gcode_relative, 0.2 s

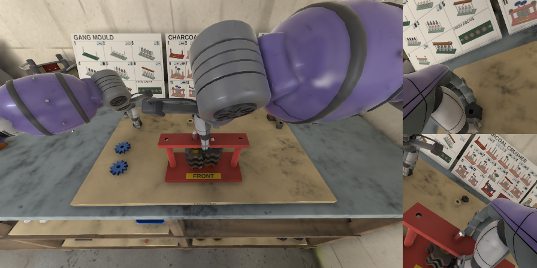R 429 -8 150, 0 1 -100, 100 0 0, 34, tips 15 23 124, 24 72 125, 6 72 125, -10 43 56. L 614 252 39, 0 0 -100, -90 -44 0, 24, tips 15 -28 124, 23 -67 125, 6 -67 125, -10 -40 60. Base. Head 0 45. Camera 187 0 406, 71 0 -71, 0 -100 0

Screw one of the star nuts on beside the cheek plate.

T1 G91 G1 X0.5 Y0.1 Z-8.1 A0.0 B0.0 C0.0 S19.8
T2 G91 G1 X0.3 Y0.2 Z16.1 A0.0 B0.0 C0.0 S9.1
T2 M100 (ring) 0.0 -1.1 -2.8
